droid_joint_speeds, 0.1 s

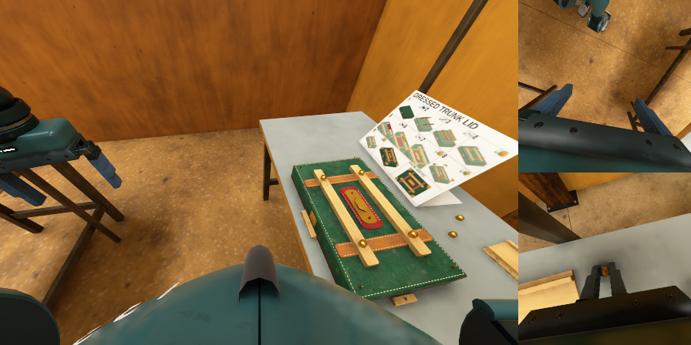R joints 112 121 -132 45 -86 42 10, -5 -858 16, 6 -41 -91, -98 -17 1, 17. L joints 144 81 -121 128 -70 102 -113, 310 331 303, 1 0 -100, -34 94 0, 110. Torso joints 416. Base. Head 0 45. Camera 111 0 546, 71 0 -71, 0 -100 0

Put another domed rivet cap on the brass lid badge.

[-0.66, 0.23, 0.41, 0.94, -0.32, -0.07, 0.61, 1.00, -0.02, 0.00, -0.01, 0.01, -0.02, -0.02, 0.01, 0.00, 0.008, 0.000, 0.000, 0.00, 0.00, 0.00]
